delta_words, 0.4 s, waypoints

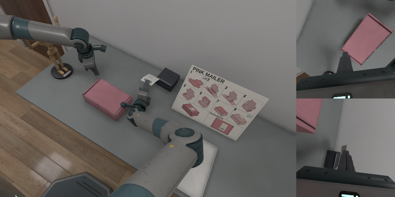R 70 772 607, 21 17 96, 5 -98 17, 0. L -217 746 633, 9 99 14, 23 12 -97, 0. Base. Camera 918, 8 84 54, 100 -10 0

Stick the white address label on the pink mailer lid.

R left 166 down 1 near 67 tipaway 1 tipleft 1 close 1 L left 2 away 3 tipaway 0 open 1
